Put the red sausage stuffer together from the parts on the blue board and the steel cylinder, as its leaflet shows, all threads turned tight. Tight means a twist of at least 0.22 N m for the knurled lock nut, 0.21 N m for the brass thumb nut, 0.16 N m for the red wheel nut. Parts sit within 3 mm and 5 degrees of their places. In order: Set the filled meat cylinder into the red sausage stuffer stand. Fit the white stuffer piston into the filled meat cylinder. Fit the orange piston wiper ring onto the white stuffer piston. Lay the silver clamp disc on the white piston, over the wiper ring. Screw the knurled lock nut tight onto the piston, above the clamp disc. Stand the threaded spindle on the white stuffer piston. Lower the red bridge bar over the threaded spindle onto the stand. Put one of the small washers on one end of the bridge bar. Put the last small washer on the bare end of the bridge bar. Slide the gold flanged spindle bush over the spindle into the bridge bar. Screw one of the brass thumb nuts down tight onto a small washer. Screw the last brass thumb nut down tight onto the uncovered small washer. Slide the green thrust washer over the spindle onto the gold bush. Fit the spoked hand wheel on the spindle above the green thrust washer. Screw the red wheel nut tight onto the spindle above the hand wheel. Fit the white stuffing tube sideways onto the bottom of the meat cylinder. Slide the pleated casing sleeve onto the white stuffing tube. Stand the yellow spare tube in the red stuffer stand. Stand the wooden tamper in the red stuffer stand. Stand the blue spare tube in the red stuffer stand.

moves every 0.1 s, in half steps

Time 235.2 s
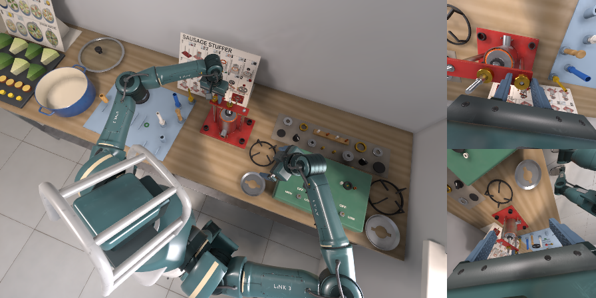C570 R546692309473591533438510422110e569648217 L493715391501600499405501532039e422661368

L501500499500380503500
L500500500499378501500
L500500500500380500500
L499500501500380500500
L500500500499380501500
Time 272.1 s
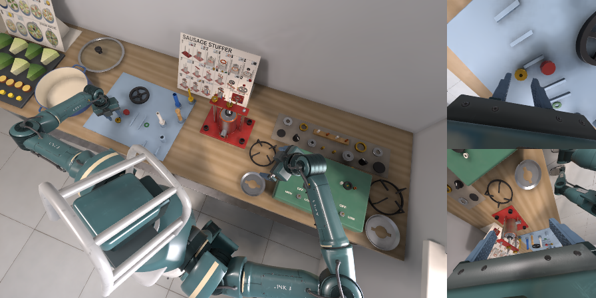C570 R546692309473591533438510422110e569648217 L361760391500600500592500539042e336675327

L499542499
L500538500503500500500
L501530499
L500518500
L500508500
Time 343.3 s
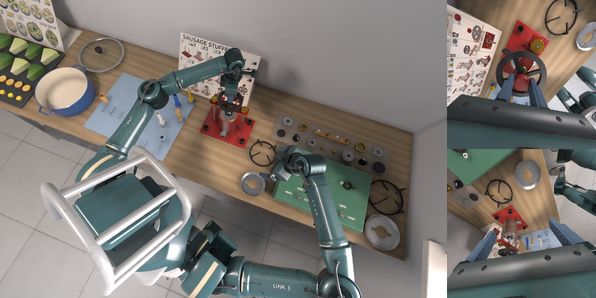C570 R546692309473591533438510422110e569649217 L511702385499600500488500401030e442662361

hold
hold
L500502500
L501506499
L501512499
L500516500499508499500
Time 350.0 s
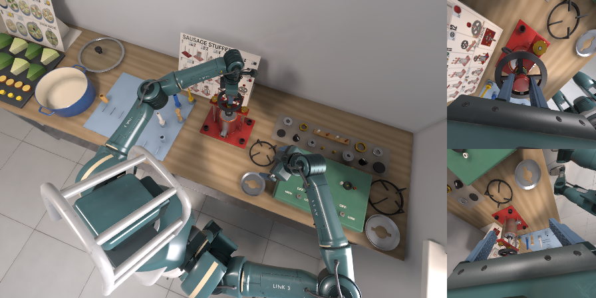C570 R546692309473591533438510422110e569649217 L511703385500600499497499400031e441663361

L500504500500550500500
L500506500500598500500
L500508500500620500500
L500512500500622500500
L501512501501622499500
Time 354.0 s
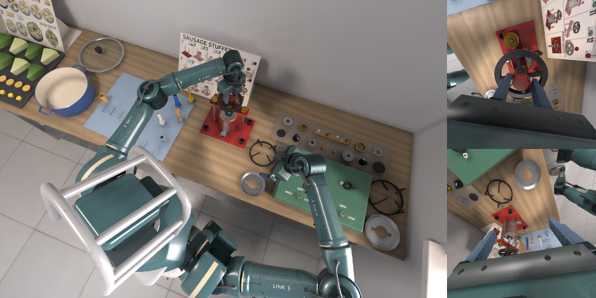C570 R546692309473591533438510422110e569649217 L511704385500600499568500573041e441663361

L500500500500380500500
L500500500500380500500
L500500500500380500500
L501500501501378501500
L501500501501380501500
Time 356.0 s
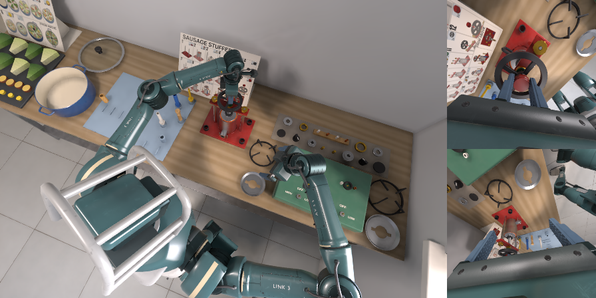C570 R546692309473591533438510422110e569649217 L511704385500600499497499400030e441663361

hold
L500502500500550500500
L500506500500598500500
L500508500500618500500
L500510500500620500500
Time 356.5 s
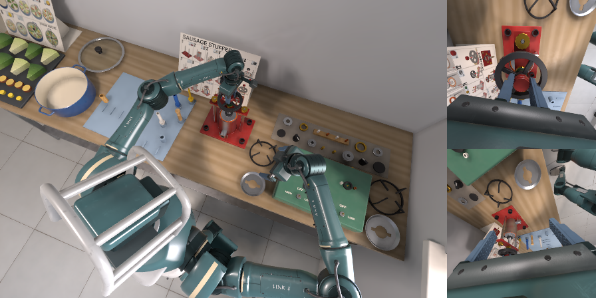C570 R546692309473591533438510422110e569649217 L510704385499600500435499424030e441663361

L501510501499622499500
L501510501499622499500
L501510501500622497500
L501510501500622497500
L503510503500622497500
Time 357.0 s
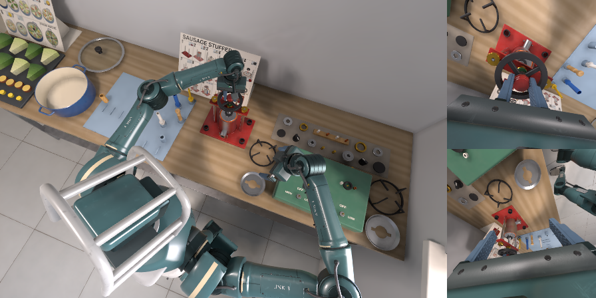C570 R546692309473591533438510422110e569649217 L510704385499600500403499524030e441663361

L504510501500622497500
L504510501500622497500
L504510501500622497500
L503510500497622497500
L503510500497622497500
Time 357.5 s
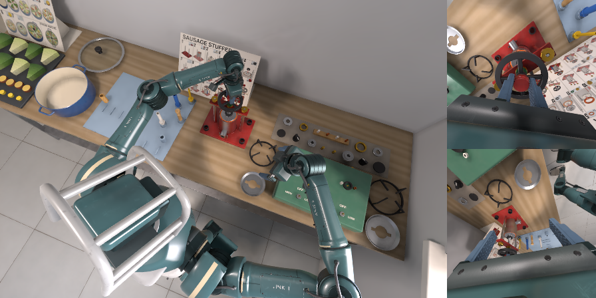C570 R546692309473591533438510422110e569649217 L510704385500600500477500597030e441663361

L503510500499622499500
L503510500499622499500
L503510500499622499500
L503510500499622499500
L503510500499622499500
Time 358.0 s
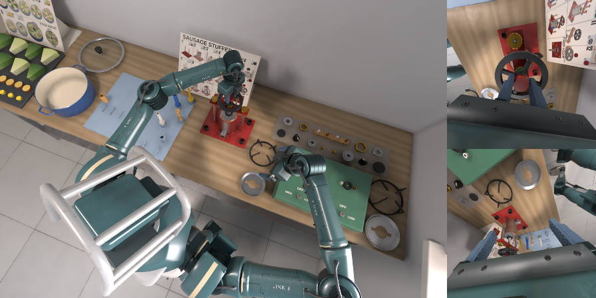C570 R546692309473591533438510422110e569649217 L510704385500600500577500563030e441664361

L503510500499622499500
L503510500499622499500
L503510500497622497500
L503508500497624497500
L501506499500624497500
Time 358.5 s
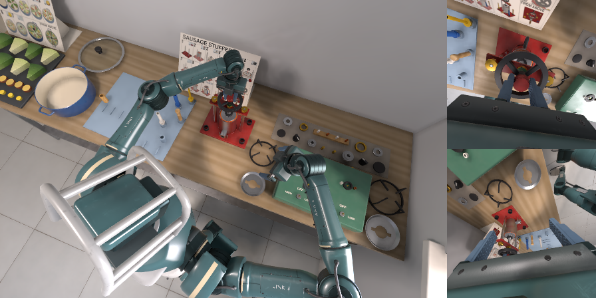C570 R546692309473591533438510422110e569649217 L510704385500600499591500459030e441664361

L501502499500622497500
L503500500499614499511
L503500500499572499500
L501500499499528499500
hold
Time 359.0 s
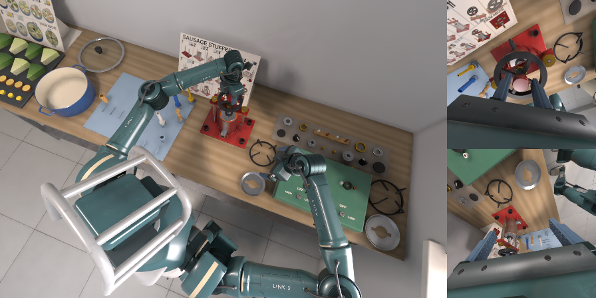C570 R546692309473591533438510422110e569649217 L511704385500600499547499412041e441664361

L500500500500492500500
L500500500500450500500
L500500500501406501500
L500500500501386501500
L500500500500382500500
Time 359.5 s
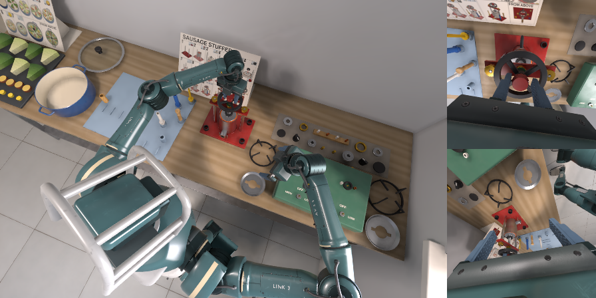C570 R546692309473591533438510422110e569649217 L511704385500600499591500460041e441664361

L500500500500380500500
L500500500499380501500
L500500500499380501500
L500500500500382500500
L500500500501382501500
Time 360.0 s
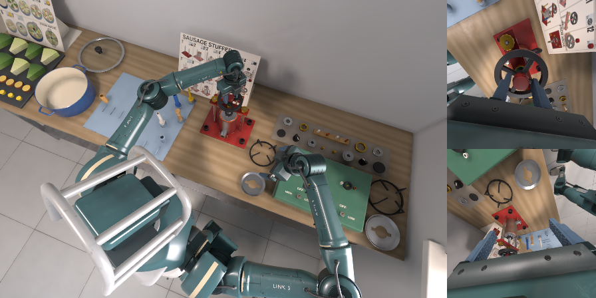C570 R546692309473591533438510422110e569649217 L511704385501600499578500563041e441664362

L500500503501380501500
L501500501500382500500
L500500500500382500500
L500500500499380501500
L500500500499382501500
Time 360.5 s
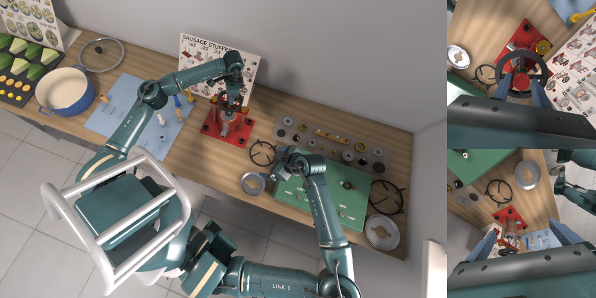C570 R546692309473591533438510422110e569649217 L511704385500600500480501598041e441664362

L500500500500382500500
L500500500501382501500
L500500500500380503500
L500500500499380501500
L500500500500380500500
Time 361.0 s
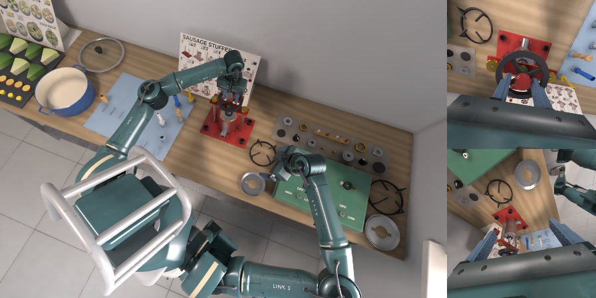C570 R546692309473591533438510422110e569649217 L511704385500600500404500528041e441663361

L500500500501382501500
L499500499500382503500
L499500499499382501500
L500500500500382500500
L500500500501390501460
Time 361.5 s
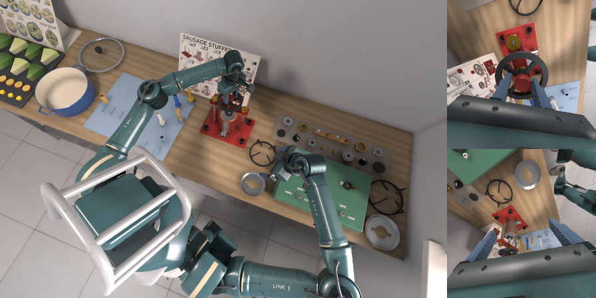C570 R546692309473591533438510422110e569649217 L511704385500600500430500428041e441663361

L500500500501430501500
L500500500500472500500
hold
hold
hold
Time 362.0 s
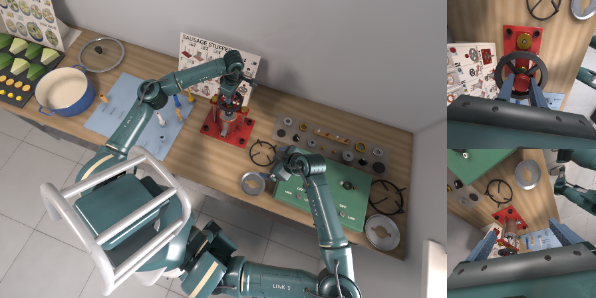C570 R546692309473591533438510422110e569649217 L510704385500600500448499415031e441663361

L500504500500550500500
L500506500500598500500
L500508500500618500500
L501510501499618499500
L501512501499620499500
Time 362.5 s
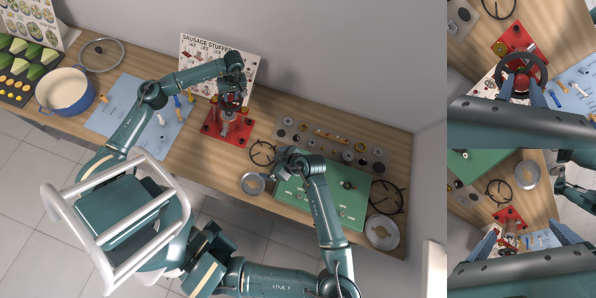C570 R546692309473591533438510422110e569649217 L510704385499600500401499486031e441663361

L503512500500620497500
L503512500500620497500
L504512501500622497500
L504512501499622499500
L503512500499620499500
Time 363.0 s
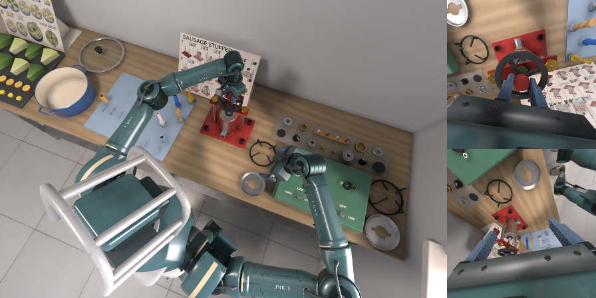C570 R546692309473591533438510422110e569649217 L510704385500600500442499582031e441663361

L501510501499620499500
L501510501499620499500
L501510501499620499500
L503510500499620499500
L503510500499620499500
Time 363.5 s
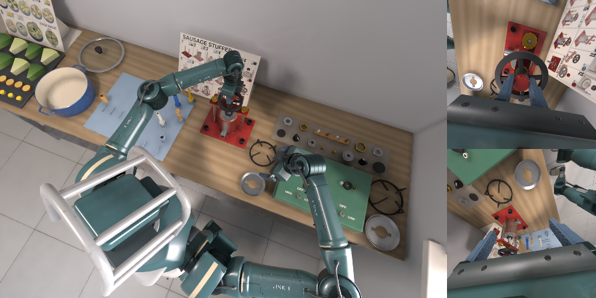C570 R546692309473591533438510422110e569649217 L510704385500600500546500589031e441664361

L503510500499620499500
L503510500500620497500
L503510500499620496500
L501510501499620499500
L501510501499620499500
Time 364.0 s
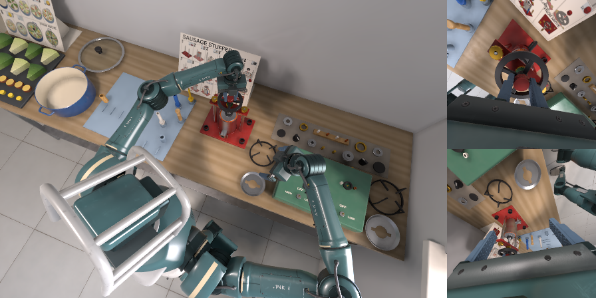C570 R546692309473591533438510422110e569649217 L510704385500600499600500500031e441664361

L503510500500620497500
L503510500500612497500
L504510501499572499500
L504510501499528499500
hold
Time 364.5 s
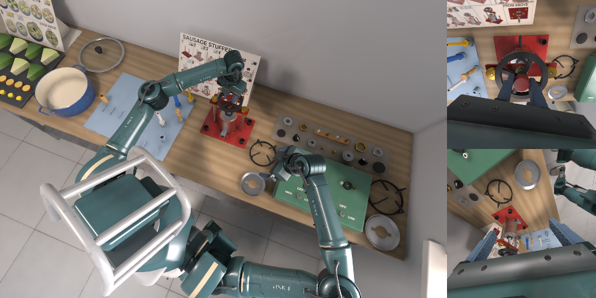C570 R546692309473591533438510422110e569649217 L510704385499600499580500440031e442664361

hold
L503506500
L503502500499500499510
L503500500
hold
hold
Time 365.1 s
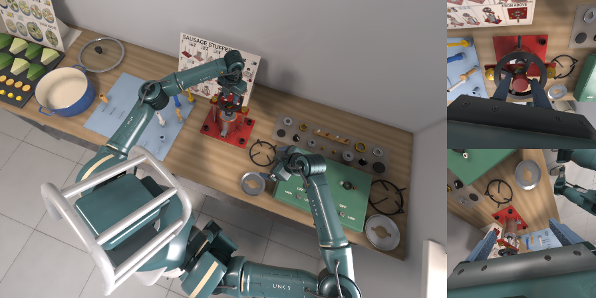C570 R546692309473591533438509422110e569649217 L511704385500600499580499440041e442664361

L500498500500494500500
L500486500500468500500
L500470500500444500500
L499456499500456500500
L499456499500482500500
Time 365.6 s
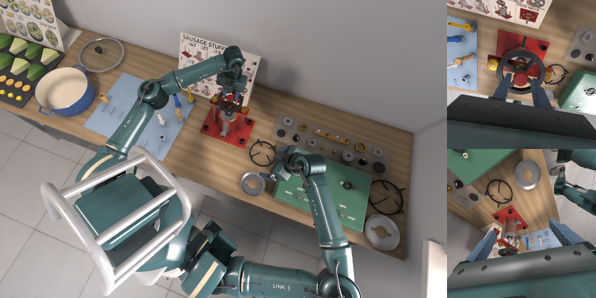C570 R546692309473591533438510422110e569649217 L511699385500600499593499464041e442661360

L500472500
hold
hold
L500500500
hold
R497500503501502501500
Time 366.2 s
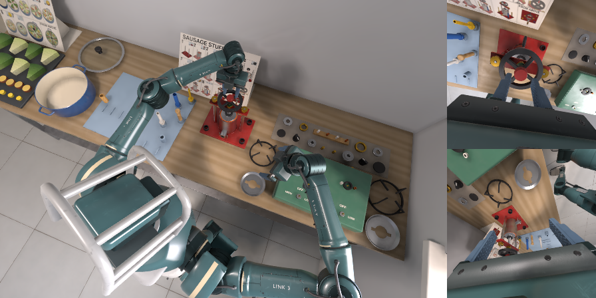C570 R546692309473591533438510422110e569649217 L511695385500600499594499466041e443659360

R487502512501506507500
R473502524504510516500
R460502536505516523500
R447502546505522531500
R434500555505530543500
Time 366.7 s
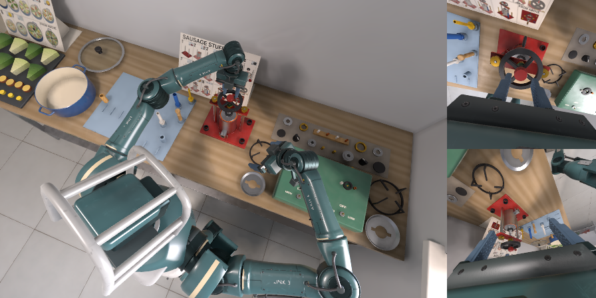C570 R536692318461582541426498432110e570650221 L511695385500600499594499466041e443659360

R425496564503536552500
R418490568502540562500
R414484572497544572500e508534543
R414478575490546582500e508542548
R419472575484548590500e506546547
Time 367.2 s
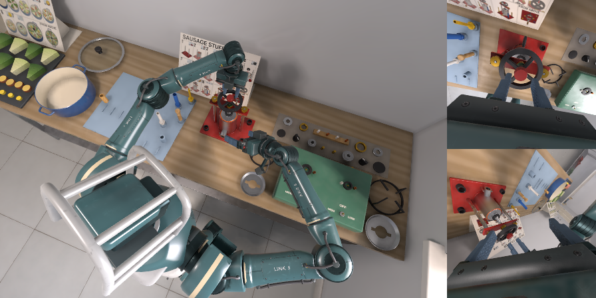C570 R514688336437551558424446465110e571657232 L511695385500600499594499466041e443659360

R431470572478552599500e503552547
R444470571473552604500e501556547
R458474569467550607500e498558547
R476482565464548610500e496562540
R492492561461548612500
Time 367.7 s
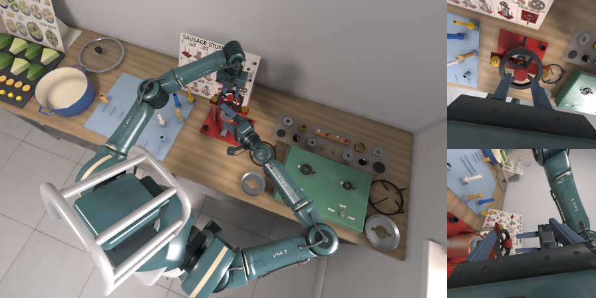C570 R503682353438513578489401507110e571670244 L511695385500600499594499466041e443659360

R505506554458546610500e491566534
R513518546460542605500e487562532
R519528537463540600500e485566525
R523540530466538591500e484564521
R524548522469534583500e483554519
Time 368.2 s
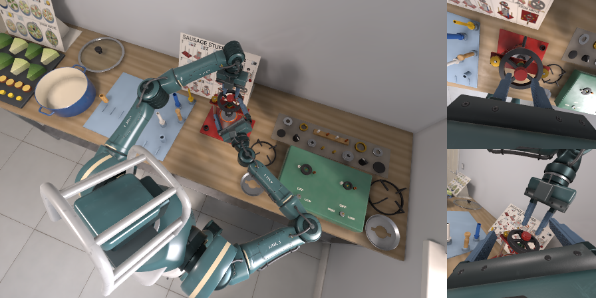C570 R507689365472500596583449523110e568687252 L511695385500600499594499466041e443659360

R521550513473532573500e484546515
R515548507476528562500e486540511
R514542503479522551500
R510534502485516537500
R506524500490512524500
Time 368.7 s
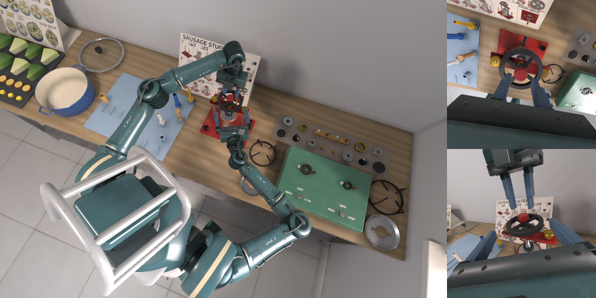C570 R511700366491509599600497509110e564698254 L511695385500600499594499466041e443659360

R503512500494506511500
hold
hold
R500500500500500500500
hold
R500510500 L500498500500498500500
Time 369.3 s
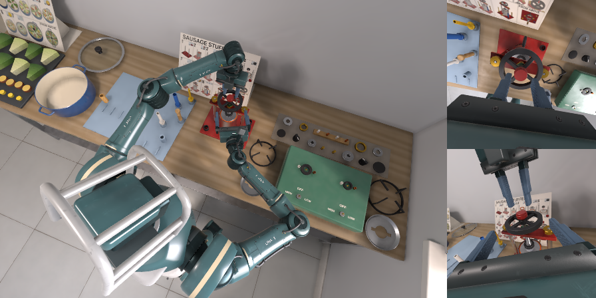C570 R511701366493510599600500507110e563699255 L511695385500600499594499466041e443659360

R500536500e496520496 L500494500501494501500
R500562500e489538491 L500490500501490501500
R500578500e483552486 L497488500503488500500
R501580499500500500460e479556484 L497488500501486499506
R499572499500500500460e480550485 L497490500500488500500
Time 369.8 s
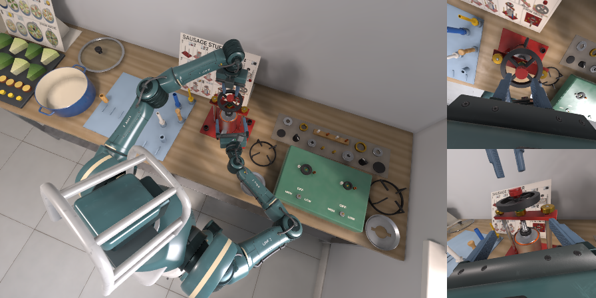C570 R511719366493511599600500507105e560709252 L510692385500600500597500476045e442658359

R499554499500500500460e483538488 L499492499500490500500
R500528500500500500460e492518494 L500494500
R500508500500500500460 L500498500
R500500500500500500460
R500500500500500500463
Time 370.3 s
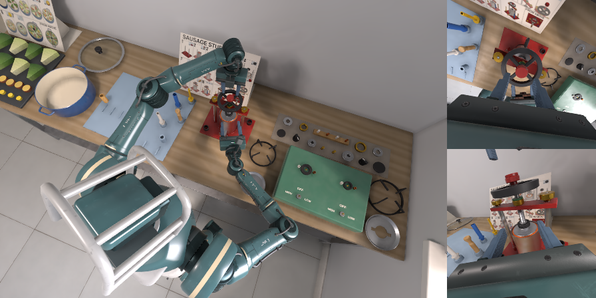C570 R511724366493510599600500507064e558714250 L510691385500600500598500479047e443657359

hold
hold
hold
hold
R500498511500502500500 L500508500
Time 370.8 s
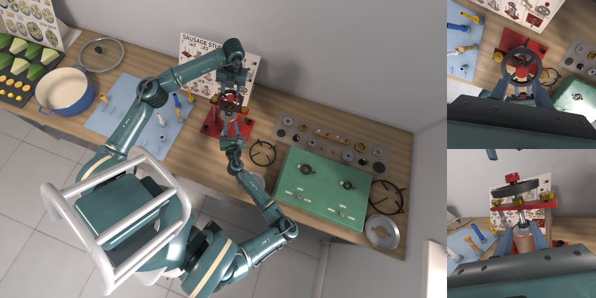C570 R511724366493510599600500507036e558714250 L510692385500600500598500479047e443657359

R500498523 L500516500
R499498534 L501522501501498501500
R496500540500502500500 L501524501
R496502545 L503526500
R496504548 L500528500
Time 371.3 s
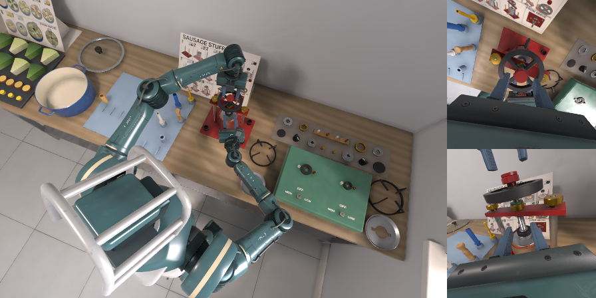C570 R511724377495510599600500505036e554715258 L510698385500600501598500480047e442660360

R496504545 L500526500
R496504537 L500522500
R499502528 L500516500
R500502523 L500514500
R500502517e491496514 L500512500
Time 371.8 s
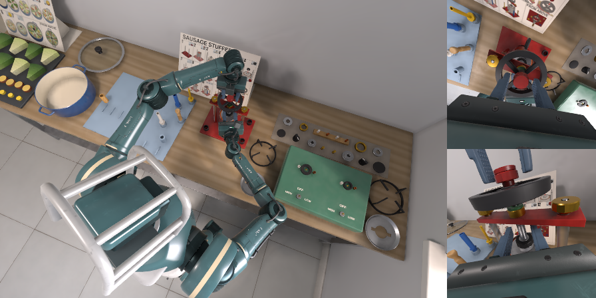C570 R510725385495510599600500506036e549715265 L510703385500600501598500480047e441663361

R498502513e494496511 L500510500
R498500507e497498506
Re499500501
hold
R500502500500500500464 L500500500500500500460
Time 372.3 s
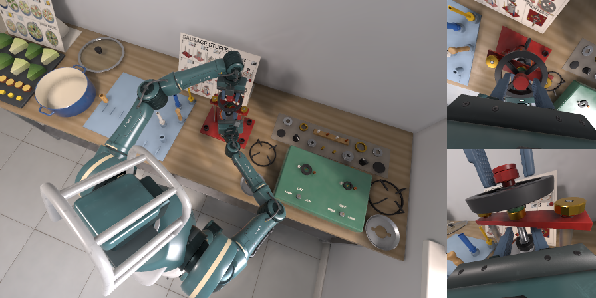C570 R510725386494510599600500506036e548714266 L510704385500600501598500480047e441663362

L500500500500500500460
L500500500500500500460
L500500500500500500463
R500500500
hold
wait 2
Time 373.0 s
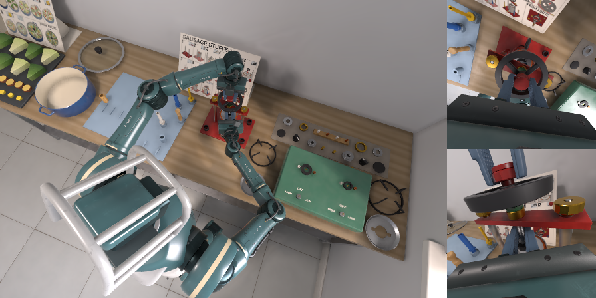C570 R510725387495510599600500505015e548714266 L510704385499600501598501480031e441663362

L500504500500512500500
L500508500500526500500
L501512501500532500500
L501518501500532500500
L501522501500532500500
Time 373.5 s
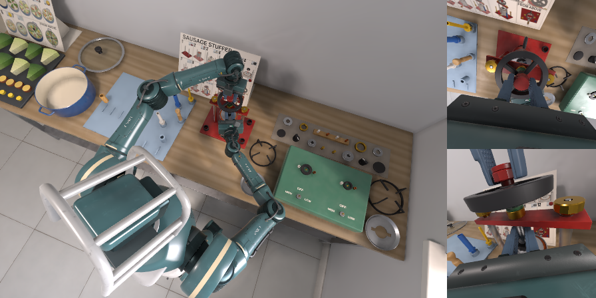C570 R510725387495510599600500505014e548714266 L510704385500600501593501463031e441664362

L501526501500532500500
L501526501499534501500
L501524501499534501500
L500524500499532501500
L500522500499532501500
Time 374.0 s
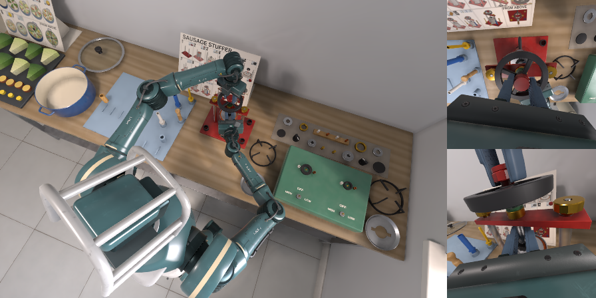C570 R510725387495510599600500505015e548715266 L510704385500600502578501437030e440664362

L500522500499534501500
L501522501499534501500
L501522501499534501500
L500522500499532501500
L500522500499522501500
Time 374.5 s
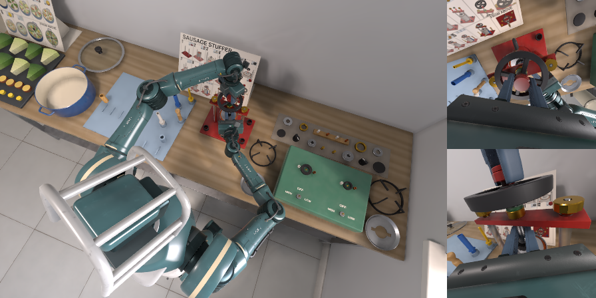C570 R510725386495510599600500505015e548715266 L510705385501600502557501418030e440664362

hold
hold
L500508500
R499498501501498499521 L500498500499504501517
L500496500
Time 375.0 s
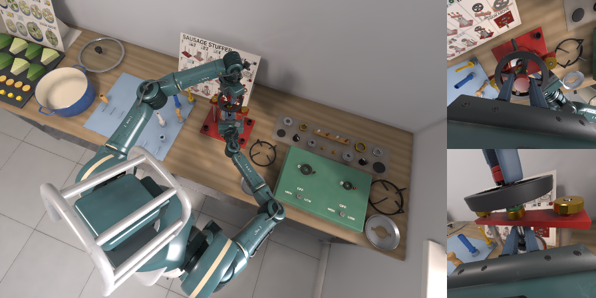C570 R510725386495510599600500505016e548715266 L510704385500600501554501416030e440664362

hold
hold
hold
L500500500
R501502499 L500496500
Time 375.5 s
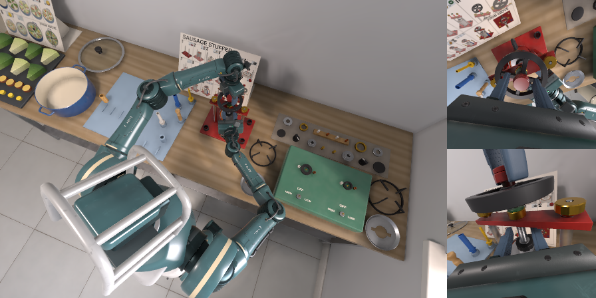C570 R510725387494510599600500506035e548714266 L510704385500600501553501415047e440664362

R502500484 L500484500
R502498465 L500468500
R504498443499498501500e533496460 L500448500
R504496429e539494448 L500436497
R506494425e536496443 L500430497
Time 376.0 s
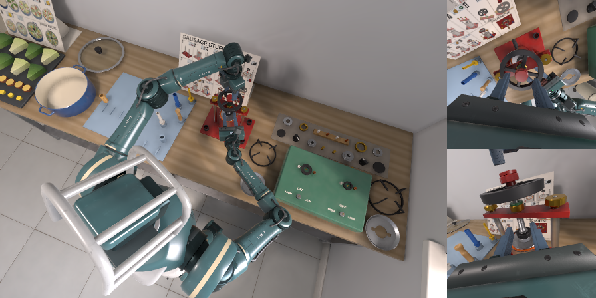C570 R511724378494510599600500506035e554714258 L510696385500600501553501415047e442658360

R504496432 L500438500
R502498459 L500462500
hold
hold
hold
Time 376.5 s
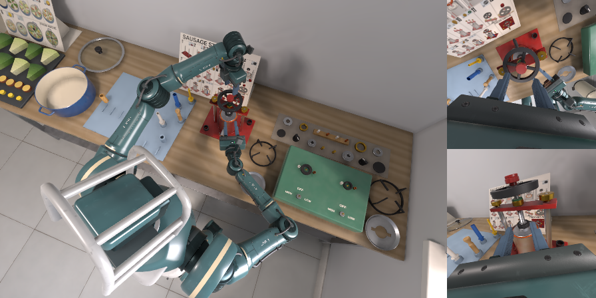C570 R511723366494510599600500506035e558714251 L510685385500600501553500415047e445654357

R515494480497502500500 L473514495507476507500e467500518
R532486461494506500500 L446530488512454513500e440490530
R552478456494512500500 L431538486517446514500e430482528
R569472462493518501500 L430540485520444515487e437476519
R580468468490520501500 L430538485520444515500e446480513
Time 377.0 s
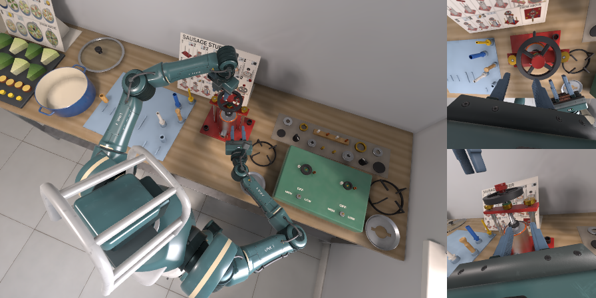C570 R521719358502515599600501498035e564708243 L498692382488599511579516441047e431650362

R580468470492520500500 L432538485520444512500e452480508
R578470472494520500500 L432538485522444509500e457480505
R580468473496522501500 L432536485525444509500e462484504
R581468475496522501500 L432534485527446508500
R581468475497522500500 L432536485531448506500e470486501
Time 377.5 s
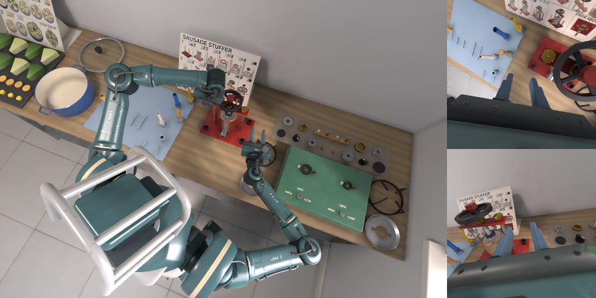C570 R543711350521521596598501479035e570698233 L479702378472594522595530491034e420646364

R578470475497522500500 L432536487532448505500e475476494
R580466476499522499500 L431538486534448503500e479482495
R580468476500522497500 L430540487534450501500
R580468476501522499500 L428542489535452499500
R580468473501522499500 L424548493538452499500
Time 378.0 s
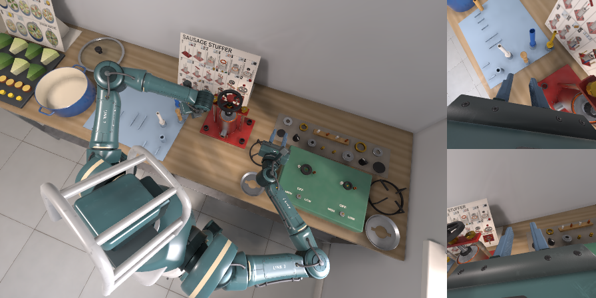C570 R564702344539521590592500460035e572692226 L461713374457584533586527543034e413644364

R580466473503522497500e505478476 L418554496538454499500
R578466475506522497500e503480480 L416560503537458498500
R580466473506522497500 L415566510535462496500e467534515
R577466473507522496500 L420570518530472496500e463544516
R578466475507522496500 L425572525521480499500e462544515
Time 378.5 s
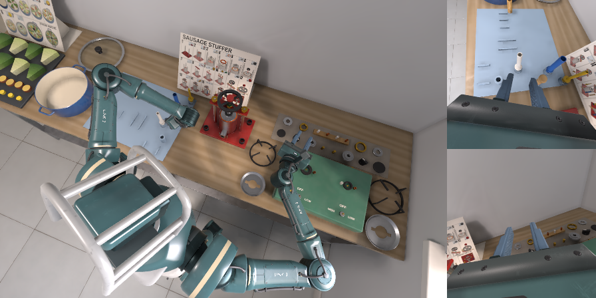C570 R583694337555517582583500444035e573688220 L441727375446574541566507575034e406651367

R568470479507518496500 L437566530513488499500e467536509
R558474480507514496500 L450556529e467534506
R533486488504508496500 L473532518501498499500e472526505
hold
R500500500 L500500500
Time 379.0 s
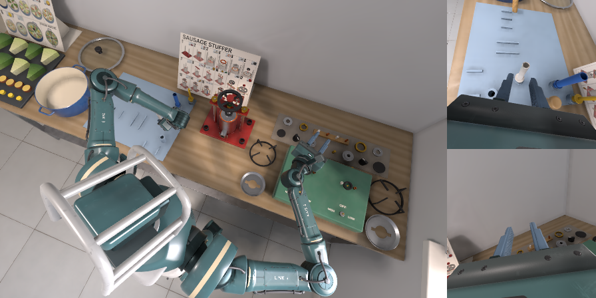C570 R597688332565510575575500434035e573687217 L428741381444571542560500580034e398659369

hold
L499502501
L491512511e490516501
L481524521e477532502
L474532525e469532502
